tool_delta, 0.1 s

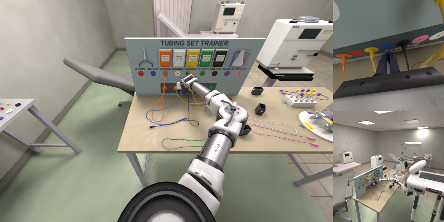R 123 540 768, 0 75 67, 100 0 0, 10. Base. Head 0 45. Camera 624, 0 71 71, 100 0 0

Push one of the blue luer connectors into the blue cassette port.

R505500504500500500490 B500500500 E501500
